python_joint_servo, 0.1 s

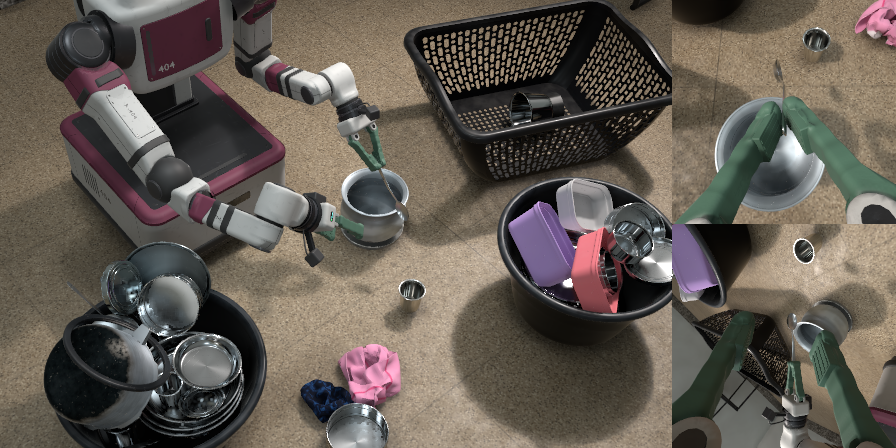R joints 53 3 51 -133 84 69, 559 48 365, 10 66 -74, -77 -42 -48, 50. L joints -19 7 129 8 -65 14, 377 308 248, 72 0 -70, 18 -97 18, 1. Torso joints 179. Camera 1392 -716 1662, -49 44 -75, 64 77 3
right.servo_j([0.930, 0.046, 0.894, -2.320, 1.474, 1.200])
right.gripper.move(0.050)
left.servo_j([-0.333, 0.117, 2.251, 0.142, -1.127, 0.240])
left.gripper.move(0.001)
torso.move(0.179)

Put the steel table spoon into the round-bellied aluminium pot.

left.servo_j([-0.486, 0.116, 2.382, 0.125, -1.149, 0.204])
left.gripper.move(0.000)
